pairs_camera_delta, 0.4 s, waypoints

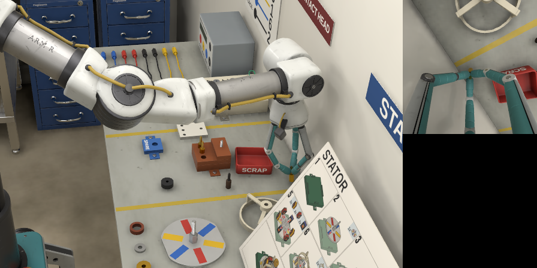R 205 78 1521, 12 77 63, -65 -42 63, 2, tips 0 -6 199, 7 4 200, -7 4 200. Base. Camera 1018, 4 -80 -60

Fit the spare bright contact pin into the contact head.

position x=-31 y=-64 z=-39 rotation rx=-1.1 ry=-4.0 rz=-3.2 grip=-2 thumb thumb_x=+0 thumb_y=+4 thumb_z=-2 index index_x=-7 index_y=-3 index_z=-2 middle middle_x=+7 middle_y=-4 middle_z=-3 | base forward=+0 left=+0 turn_left=+0.0
